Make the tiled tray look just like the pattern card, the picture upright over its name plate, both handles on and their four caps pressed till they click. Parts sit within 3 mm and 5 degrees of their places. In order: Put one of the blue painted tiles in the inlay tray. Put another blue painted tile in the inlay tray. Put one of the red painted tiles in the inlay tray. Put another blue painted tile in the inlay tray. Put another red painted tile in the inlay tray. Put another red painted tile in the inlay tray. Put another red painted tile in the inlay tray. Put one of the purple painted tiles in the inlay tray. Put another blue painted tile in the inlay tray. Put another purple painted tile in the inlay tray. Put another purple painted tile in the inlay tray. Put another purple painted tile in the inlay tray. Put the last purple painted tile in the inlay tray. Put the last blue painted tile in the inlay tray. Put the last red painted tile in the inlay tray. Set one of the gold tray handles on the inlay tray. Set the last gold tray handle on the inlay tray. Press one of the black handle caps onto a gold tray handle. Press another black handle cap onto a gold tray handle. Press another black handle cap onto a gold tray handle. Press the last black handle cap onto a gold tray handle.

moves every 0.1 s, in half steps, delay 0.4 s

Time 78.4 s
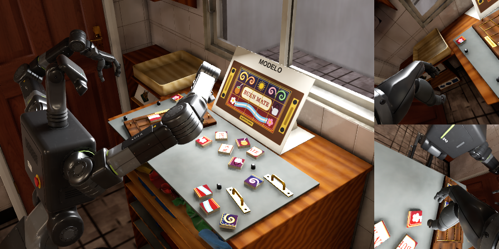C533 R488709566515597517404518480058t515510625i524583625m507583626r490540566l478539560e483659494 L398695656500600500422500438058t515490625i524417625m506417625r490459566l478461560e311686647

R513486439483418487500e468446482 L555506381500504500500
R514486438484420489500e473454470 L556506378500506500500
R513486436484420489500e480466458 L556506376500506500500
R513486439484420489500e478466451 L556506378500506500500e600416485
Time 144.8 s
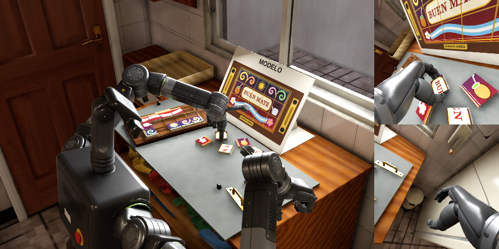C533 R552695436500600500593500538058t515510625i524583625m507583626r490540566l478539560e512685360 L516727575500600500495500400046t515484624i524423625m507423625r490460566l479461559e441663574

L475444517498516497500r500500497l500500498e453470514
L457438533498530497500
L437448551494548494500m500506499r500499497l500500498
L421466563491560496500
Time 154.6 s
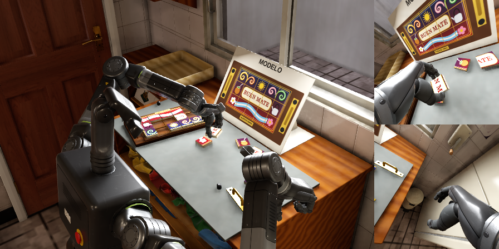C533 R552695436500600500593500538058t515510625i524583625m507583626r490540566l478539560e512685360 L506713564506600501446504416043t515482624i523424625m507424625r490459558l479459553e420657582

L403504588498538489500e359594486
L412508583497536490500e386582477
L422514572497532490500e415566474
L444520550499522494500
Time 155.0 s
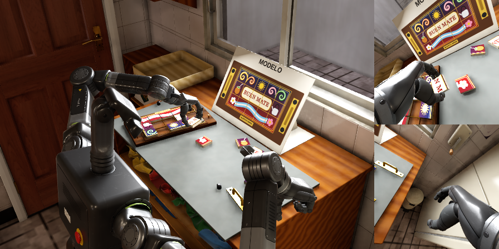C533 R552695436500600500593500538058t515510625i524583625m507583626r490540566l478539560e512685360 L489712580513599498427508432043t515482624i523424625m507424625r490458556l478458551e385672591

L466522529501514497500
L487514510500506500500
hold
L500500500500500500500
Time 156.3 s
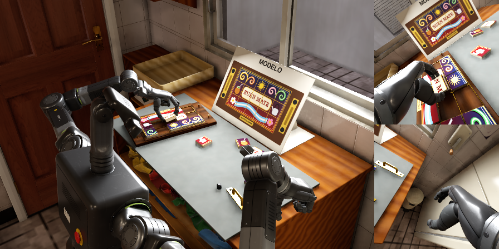C533 R552695436500600500593500538058t515510625i524583625m507583626r490540566l478539560e512685360 L464719603520597490409515460043t515482624i523424625m507424625r490457556l478458551e357693586

L495500499
hold
L497498499501500502500
hold
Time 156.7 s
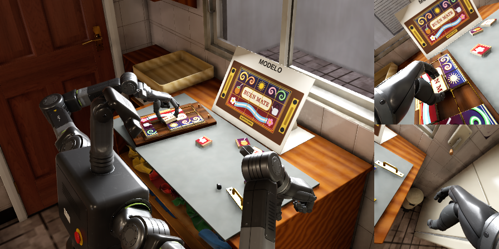C533 R552695436500600500593500538058t515510625i524583625m507583626r490540566l478539560e512685360 L464721603521597490409515460044t515482624i523424625m507424625r490457556l478458551e356693585

hold
Lt501490499i500505500m499505499
L497500499t500497500i500502500m500502500
Lt500501500i500499500m500499500
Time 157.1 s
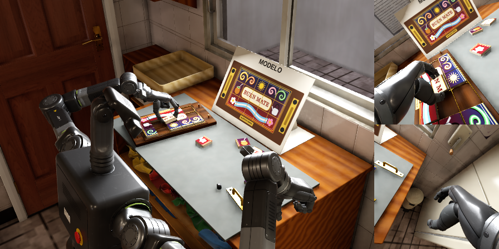C533 R552695436500600500593500538058t515510625i524583625m507583626r490540566l478539560e512685360 L463721603520597490409515461044t515482624i524424625m507424625r490457556l478458551e356694585

Lt500501500m500499500
L498500501t500502500i500498500m500498500
Lt500503500i500498500m500498500
Lt500506500i500495500m500494500r500501501l500501501
Lm500493500r500501502
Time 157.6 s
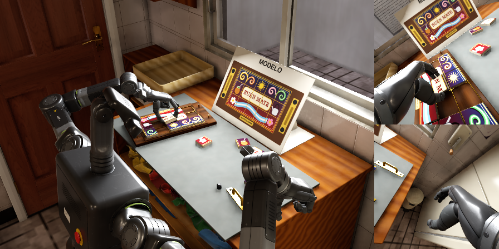C533 R552695436500600500593500538058t515510625i524583625m507583626r490540566l478539560e512685360 L463721602520597490409515461045t515483624i524422626m507423626r490457556l478458551e356693585

Lt500504500m499492500r500502506l501502505
Lr500501504l500501503
Lm499497500r500501507l501501506
Lr500501505
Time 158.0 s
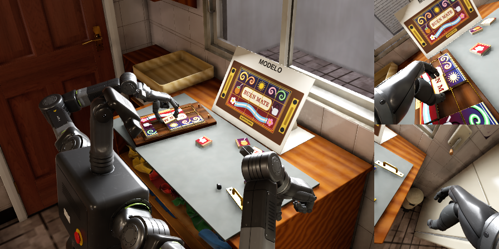C533 R552695436500600500593500538058t515510625i524583625m507583626r490540566l478539560e512685360 L463721603520597490409515460051t515486624i524419626m507421625r490457556l478458551e356694585

L499496498m500500501l501501504
L499492498m500502500r500500502
L500490500m501503500r500500501
L500492500
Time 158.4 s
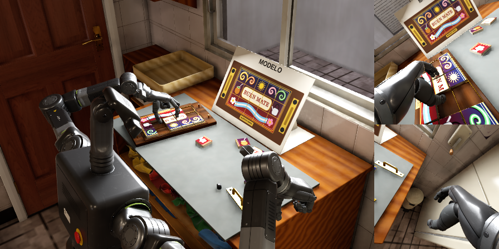C533 R552695436500600500593500538058t515510625i524583625m507583626r490540566l478539560e512685360 L463721603520597490409515460060t515490624i524417626m506414625r490459561l478460555e356694585

hold
Lm500501500
hold
hold
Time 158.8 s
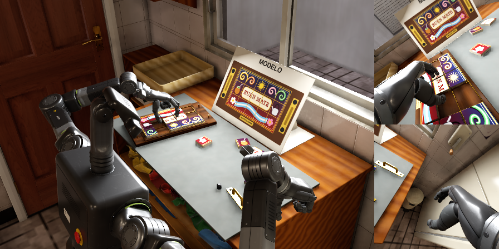C533 R552695436500600500593500538058t515510625i524583625m507583626r490540566l478539560e512685360 L463720603520597490409515460059t515490624i524417626m506415625r490460566l479461559e356693585

L510486494500494500500t500502500i500498500m500498500
L526474485501488502500
L549472469502476503500t500502500i500498500
L571478455501464506500
L591488446502454508500e610416528
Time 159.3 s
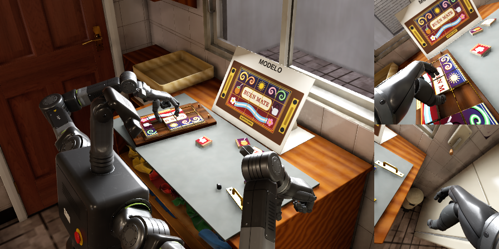C533 R552695436500600500593500538058t515510625i524583625m507583626r490540566l478539560e512685360 L463720603520597490409515460059t515490624i524416626m507416625r490460566l479461559e356693585

L602492441502448508500e641402521
L606494439502444508500
L608496435501442509500
L608498435499442510500
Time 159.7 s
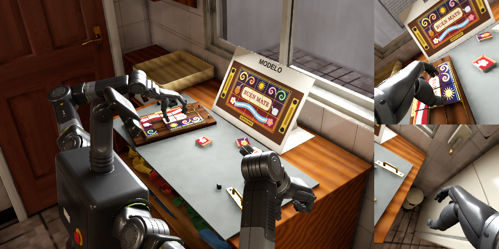C533 R552695436500600500593500538058t515510625i524583625m507583626r490540566l478539560e512685360 L472716598519598494416513447062t515492624i524414626m507415625r490460566l479461559e365687589

L607496437498444508500e685442443
L609496437498444508500e678460427
L608498438498444508500e670478410
L601502440495446508500e656498402
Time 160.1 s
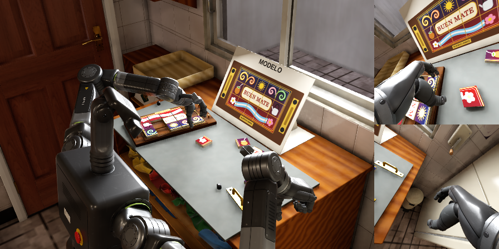C533 R552695436500600500593500538058t515510625i524583625m507583626r490540566l478539560e512685360 L496715584512599502446508416063t515492624i524414626m507414625r490460566l479461559e397668591

L593508445494450506500
L582516451496456505500
L567526460498464504500
L541530475498478501500
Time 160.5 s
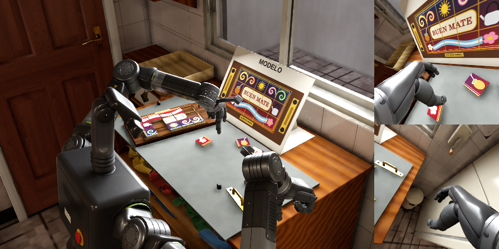C533 R552695436500600500593500538058t515510625i524583625m507583626r490540566l478539560e512685360 L518715572505600503482504402063t515492624i524414626m507414625r490460566l479461559e433659577

L521530488499488498500
L504516500
hold
L498498501500500500500
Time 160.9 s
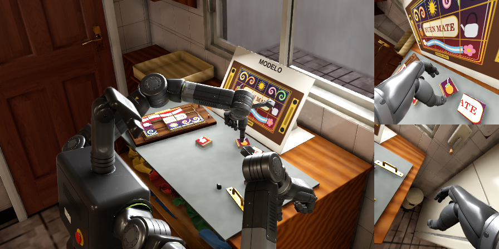C533 R552695436500600500593500538058t515510625i524583625m507583626r490540566l478539560e512684360 L534719562500600500511500401063t515492624i524414626m507414625r490460566l479461559e458665558

hold
hold
hold
hold
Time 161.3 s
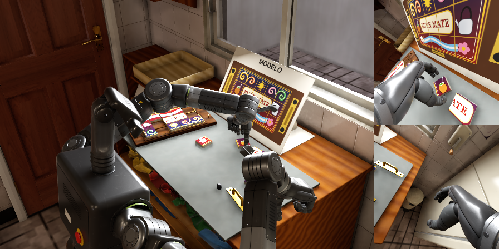C533 R552695436500600500593500538058t515510625i524583625m507583626r490540566l478539560e512684360 L536722561500600500514500401063t515492624i524414626m507414625r490460566l479461559e462668554

hold
L495496503
hold
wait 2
L496514500t500497500i500502500m500503500
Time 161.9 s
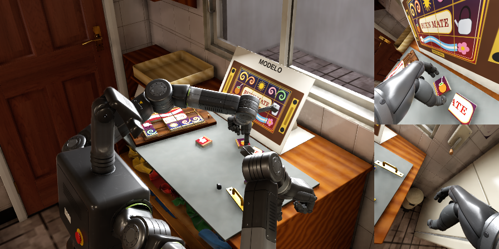C533 R552695436500600500593500538058t515510625i524583625m507583626r490540566l478539560e512684360 L536723561500600500514500401063t515492624i524414626m507414625r490460566l479461559e462669554

L496530500t500492500i500508500m500508500
L496526500500498500500t500499500i500501500m500501500
Lt500494500i500502500m500502500r500500499l500500499
Lt500499500i500502500m500502500r500500501l500500501
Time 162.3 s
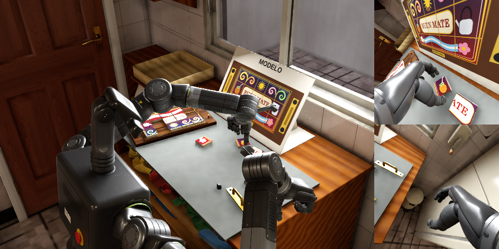C533 R552695436500600500593500538058t515510625i524583625m507583626r490540566l478539560e512684360 L536722561500600500514500401063t515492624i524414626m507414625r490460566l479461559e462669554

Lt500496500i500505500m500505500r500500501
Lt500496500i500505500m500505500l500500501
L497498502t500496500i500505500m500505500
Lt500501500i500501500m500501500r500500499
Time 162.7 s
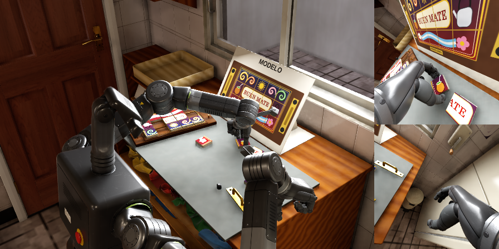C533 R552695436500600500593500538058t515510625i524583625m507583626r490540566l478539560e512684360 L536727561500600500515500401053t515486625i524418626m507419625r490460566l479461559e462671555

L497496502t500496499i500502499m500502499l500500499
L497480502500502500500t501490498i499504499m500504498r500500497l501500497e499486494
L493458504500506500500t501486498i499506499m500505499r500500497
L484438512500522500500r500500497l501499497
L474432523501540502500t500487498i500507499m499507499r500500497l501500497
